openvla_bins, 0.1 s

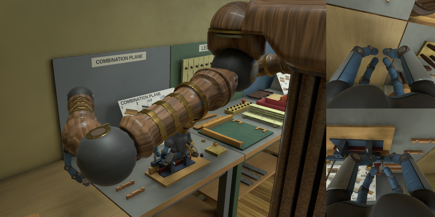R 9 202 1252, -34 69 64, -94 -32 -15, 36, tips 0 -29 179, 28 0 179, 0 27 179, -27 0 179. L -258 237 1000, -1 94 34, 99 -4 13, 25, tips 0 22 179, 23 0 179, 0 -23 179, -22 0 179. Base. Camera 728, 1 -94 -33

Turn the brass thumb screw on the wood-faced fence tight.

140 125 136 128 128 128 43 128 128 128 128 128 128 128 128 128 128 128 128 128 128 128 128 128 128 33 128 128 128 128 128 128 128 128 128 128 128 128 128 128 128
